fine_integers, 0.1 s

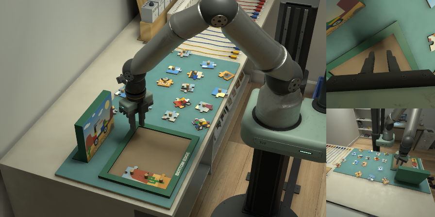R 205 -445 72, 0 0 -100, -88 47 0, 28. Camera 1342 67 1115, -74 -27 -62, -34 94 -1
20520,-44465,7181,-16187,26883,-22,2763

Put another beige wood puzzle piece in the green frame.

14988,-45924,7181,-14999,27564,-24,2763
